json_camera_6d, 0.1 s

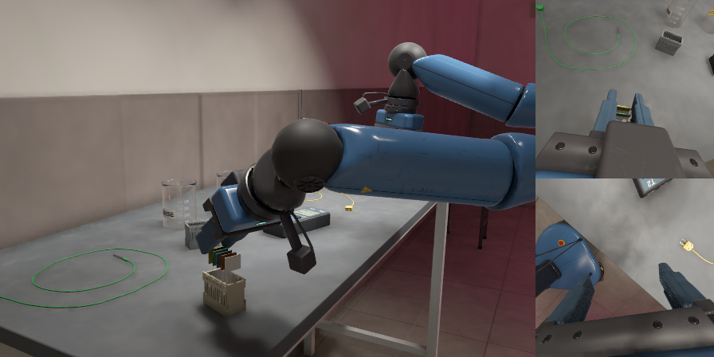R 260 -16 1027, -8 97 22, -42 -23 88, 94. L -71 83 671, -50 48 72, 78 -11 62, 25. Base. Camera 302, 0 -98 -19
{"right": {"position": [0.260, -0.016, 1.027], "rotation": [-0.904, 0.020, -0.427, -0.420, -0.234, 0.877], "gripper": 0.094}, "left": {"position": [-0.071, 0.083, 0.671], "rotation": [-0.377, -0.870, 0.319, 0.779, -0.111, 0.618], "gripper": 0.025}, "base": [0.000, 0.000, 0.000]}

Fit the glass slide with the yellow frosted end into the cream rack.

{"right": {"position": [0.260, -0.016, 1.027], "rotation": [-0.904, 0.019, -0.427, -0.420, -0.234, 0.877], "gripper": 0.094}, "left": {"position": [-0.070, 0.083, 0.671], "rotation": [-0.378, -0.869, 0.319, 0.778, -0.112, 0.618], "gripper": 0.022}, "base": [0.000, 0.000, 0.000]}
